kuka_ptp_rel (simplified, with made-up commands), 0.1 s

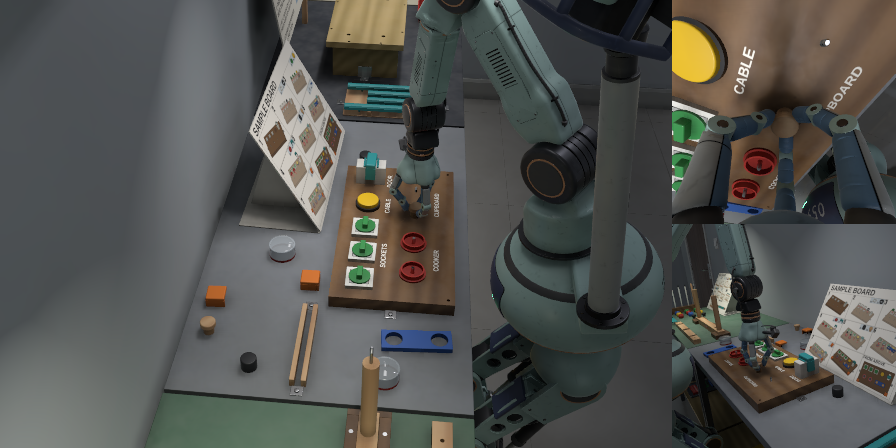R joints 38 27 137 31 10 116, 230 -207 807, 0 0 -100, -100 9 0, 24, tips 0 -20 145, 20 8 145, -16 12 145. Torso joints 258. Base. Camera 251 1262 1982, 8 -76 -64, -99 -11 0

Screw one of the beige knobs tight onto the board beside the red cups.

PTP_REL {A1 0.03, A2 0.02, A3 -0.01, A4 0.02, A5 0.00, A6 0.78}
GRIP(9.6)
